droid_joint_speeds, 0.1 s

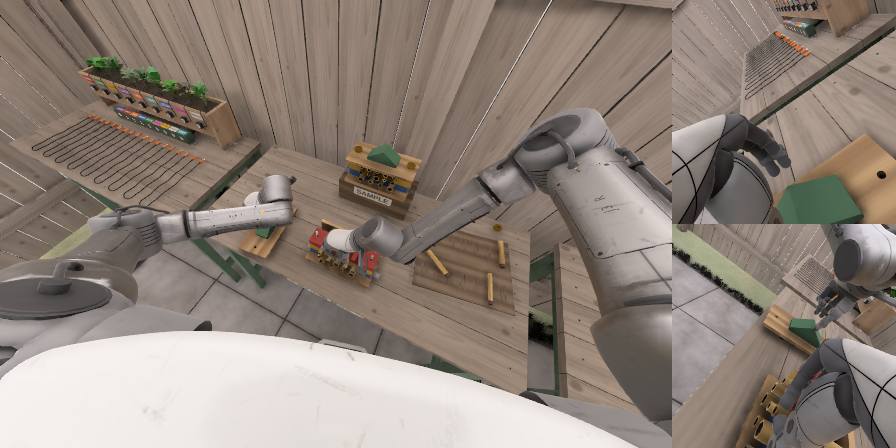R joints 83 26 -128 110 -6 -29 100, 429 73 113, 0 0 -100, 31 95 0, 0, tips 18 40 122, 19 63 124, 7 49 68, -11 47 60. L joints 33 49 -63 104 25 -106 137, 558 372 94, 1 4 -100, -19 -98 -4, 63, tips 12 -11 134, 25 -91 135, 7 -90 136, -11 -43 71. Torso joints 903. Base. Camera 126 15 770, 54 11 -83, 19 -98 0

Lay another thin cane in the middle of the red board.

[-0.02, 0.00, 0.00, -0.02, -0.01, 0.01, -0.01, 1.00, 0.000, 0.000, 0.000, 0.000, 0.000, 0.000, 0.000, 0.000, 0.000, 0.000, 0.000, 0.000, 0.00, 0.00, 0.00, 0.00, 0.00, 0.00, 0.00, 0.39, 0.000, 0.000, 0.000, 0.000, 0.000, 0.000, 0.000, 0.000, 0.000, 0.000, 0.000, 0.000, 0.000, 0.000, 0.000, 0.00]
